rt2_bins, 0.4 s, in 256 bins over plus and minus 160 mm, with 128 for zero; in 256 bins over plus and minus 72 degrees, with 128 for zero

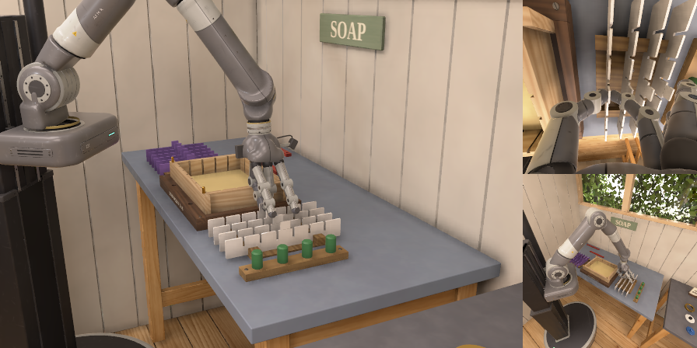R 600 32 76, 7 -9 -99, 59 -80 11, 0, tips 0 -14 175, 30 115 165, 0 8 177, -30 117 163. Base. Camera 886 -1234 575, -21 93 -31, 98 22 -2

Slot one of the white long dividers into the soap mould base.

0 126 132 174 128 128 131 255 128 128 128 128 124 131 128 128 128 128 121 133 128 128 128
